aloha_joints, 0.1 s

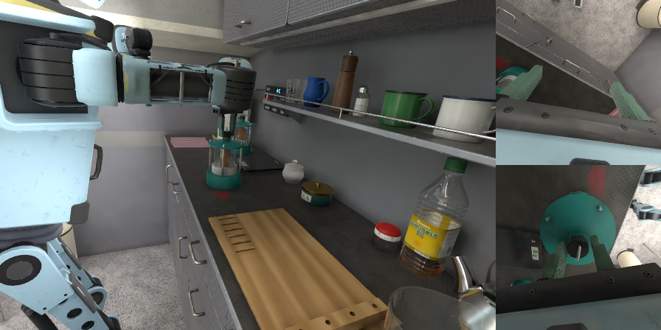R joints 101 16 -83 76 87 -96 -32, 526 -61 202, 0 0 -100, -100 -5 0, 39. L joints 117 48 -83 131 -70 97 -95, 310 179 288, 0 0 -100, 0 100 0, 110. Torso joints 499. Base. Camera -44 -810 402, 64 70 -32, 75 -66 8
[2.043, 0.840, -1.442, 2.292, -1.223, 1.691, -1.655, 1.00, 1.757, 0.271, -1.442, 1.330, 1.519, -1.681, -0.562, 0.35, 0.499, 0.000, 0.000, 0.000]

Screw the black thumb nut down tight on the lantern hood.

[2.042, 0.841, -1.442, 2.292, -1.224, 1.691, -1.656, 1.00, 1.766, 0.272, -1.459, 1.328, 1.532, -1.669, -1.087, 0.35, 0.499, 0.000, 0.000, 0.000]
